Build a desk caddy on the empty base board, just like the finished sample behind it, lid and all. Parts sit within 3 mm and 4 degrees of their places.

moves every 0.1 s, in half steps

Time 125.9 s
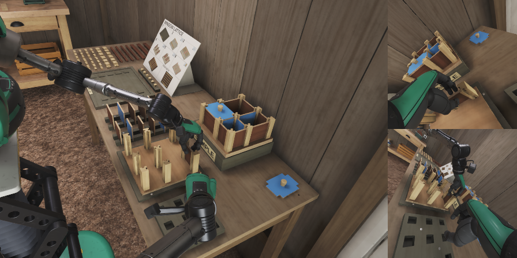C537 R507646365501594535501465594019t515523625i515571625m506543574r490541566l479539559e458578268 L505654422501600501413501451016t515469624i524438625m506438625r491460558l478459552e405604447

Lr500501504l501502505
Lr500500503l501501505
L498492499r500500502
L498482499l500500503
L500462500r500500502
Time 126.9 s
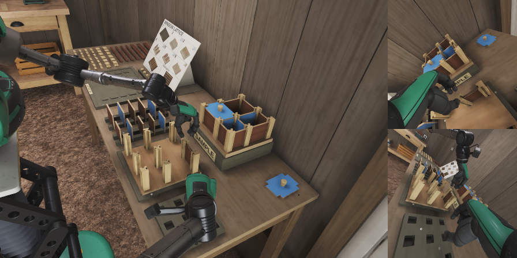C537 R507646365501594535501465594019t515523625i515571625m506543574r490541566l479539559e458578268 L499642431501600501413501451018t515469624i524437625m506437625r491460566l478461559e402602455

L449498588501502503500
L448498590
L449500588
L448502587
L449500588500502500500e431484548
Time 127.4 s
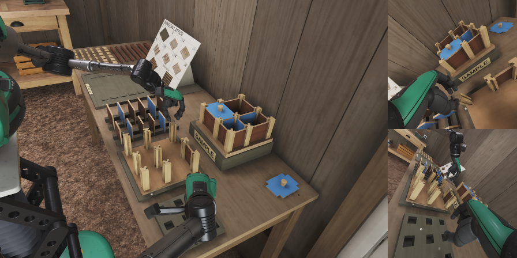C537 R507646365501594535501465594019t515523625i515571625m506543574r490541566l479539559e458578268 L486642454500600501412501452018t515469624i524437625m506437625r491460566l478461559e385601469

L449502588e433478545
L451506585
L453516577
L465530556
L479538536
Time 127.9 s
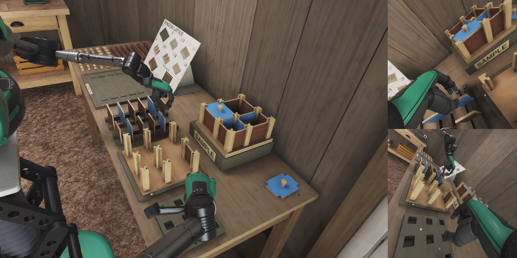C537 R507646366501594535501465594019t515523625i515571625m506543574r490541566l479539559e458578268 L475646473500600501412500453018t515469624i524437625m506437625r491460566l478461559e370597478

L493532517
L497520505
L501510498500502500500
hold
hold
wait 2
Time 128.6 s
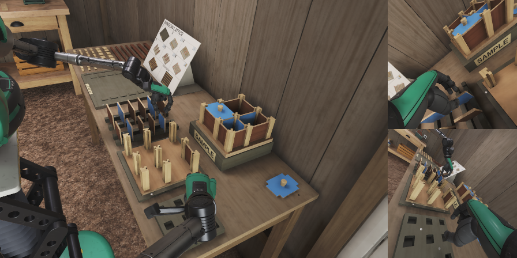C537 R507646365501594535501465594019t515523625i515571625m506543574r490541566l479539559e458578268 L474650475500600501412500453018t515469624i524437625m506437625r491460566l478461559e368598477

L499512502500498500500
L498524503499498502500
L497530501
L497526501
L498518499
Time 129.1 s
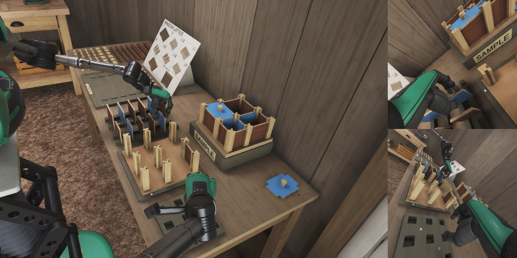C537 R507646365501594535501465594019t515523625i515571625m506543574r490541566l479539559e458578268 L474655475499600500412499453018t515469624i524437625m506437625r491460566l478461559e369599476

L500510500
hold
L500502500
Lt500498500i500502500m500503500
Lt500495500i500505500m500505500
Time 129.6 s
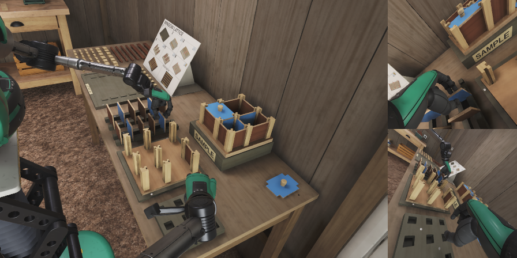C537 R507646365501594535501465594019t515523625i515571625m506543574r490541566l479539559e458578268 L474657475499600500412500453017t515469624i524437625m506437625r491460566l478461559e369600476

Lm500505500
Lt500496500i500505500m500505500
Lt500496500i500505500m500505500
Lt500496500i500505500m500505500
Lt500498500i500506500m500505500
